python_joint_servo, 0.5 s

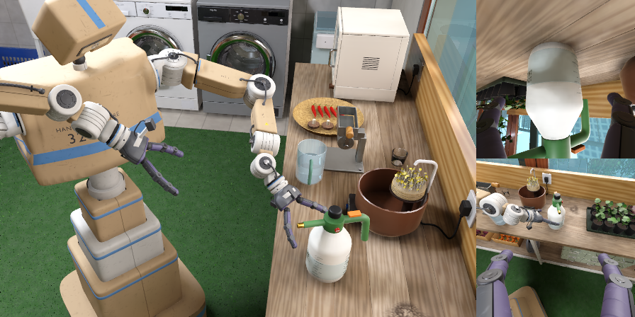R joints 138 11 -116 111 -25 -2 -125, 431 62 382, 44 63 -64, 82 -58 0, 126, tips 0 -74 146, 0 74 147. L joints 70 52 -92 90 -15 -45 16, 606 390 118, 81 15 -57, -18 98 1, 126, tips 0 85 140, 0 -84 141. Torso joints 452. Camera 1223 -323 1081, -64 47 -61, 59 81 -1
right.servo_j([2.417, 0.195, -2.030, 1.929, -0.438, -0.043, -2.178])
right.gripper.move(0.126)
right.move_thumb(0.000, -0.074, 0.146)
right.move_index(0.000, 0.074, 0.147)
left.servo_j([1.214, 0.909, -1.613, 1.565, -0.261, -0.790, 0.282])
left.gripper.move(0.126)
left.move_thumb(0.000, 0.085, 0.140)
left.move_index(0.000, -0.084, 0.141)
torso.move(0.452)

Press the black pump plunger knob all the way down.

right.servo_j([2.416, 0.194, -2.031, 1.927, -0.438, -0.042, -2.179])
left.servo_j([1.242, 1.097, -1.564, 1.998, -0.474, -1.009, 0.465])
